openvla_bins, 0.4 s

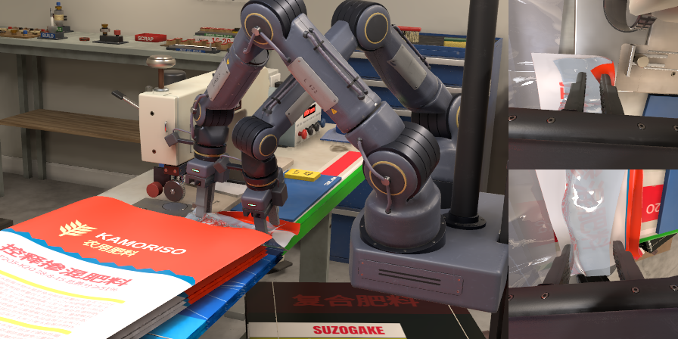R 30 121 1621, 12 80 58, 37 -58 72, 49. L -108 87 1709, -11 94 33, 40 -26 88, 17. Base. Camera 586, 2 -96 -28

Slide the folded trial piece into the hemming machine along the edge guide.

128 128 128 128 128 128 115 128 126 128 129 128 128 39 128 128 128
